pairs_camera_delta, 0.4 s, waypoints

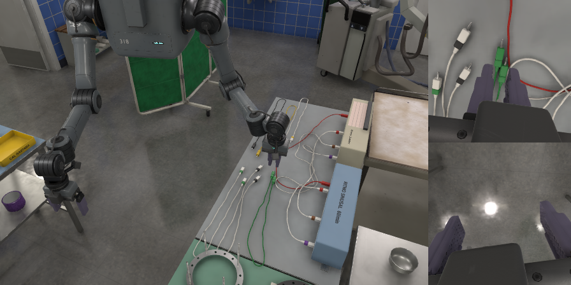R -495 228 1142, 3 76 65, -98 -10 17, 94. L 238 78 1314, 7 69 72, 94 20 -28, 18. Base. Camera 996, -3 -76 -65

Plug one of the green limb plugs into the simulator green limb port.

L: position x=+9 y=+29 z=+50 rotation rx=+5.9 ry=+1.3 rz=-1.9 | base forward=+0 left=+0 turn_left=+0.0
